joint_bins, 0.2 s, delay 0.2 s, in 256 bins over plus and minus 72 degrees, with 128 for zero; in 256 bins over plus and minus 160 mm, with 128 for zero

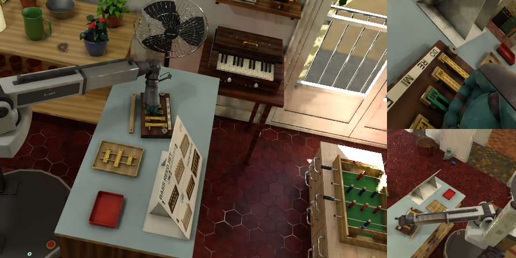R joints -31 81 241 -34 -100 118, 686 242 33, 0 -3 -100, 4 -100 3, 0, tips 18 39 104, 21 49 99, 7 33 70, -8 29 64, -17 31 56. Torso joints 692. Base. Camera 588 -1172 1584, 14 64 -75, 99 -5 14

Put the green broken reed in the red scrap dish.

128 128 128 128 127 129 25 127 119 130 126 141 132 127 130 137 128 129 133 127 129 133 128 128 128 128
